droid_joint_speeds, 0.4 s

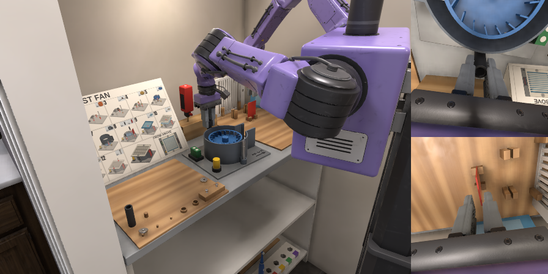R joints 143 14 -19 98 13 -49 93, 490 -433 139, 1 -1 -100, 97 -26 1, 17. L joints 104 -20 50 48 -24 -81 58, 532 -121 100, 0 1 -100, 35 94 0, 19. Torso joints 803. Base. Camera -16 702 522, 51 -74 -44, -84 -55 -5

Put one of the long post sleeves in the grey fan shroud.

[0.00, 0.00, 0.00, 0.00, 0.00, 0.00, 0.00, 0.82, -0.09, -0.04, -0.06, -0.07, -0.02, 0.05, -0.04, 1.00, 0.000, 0.000, 0.000, 0.000]
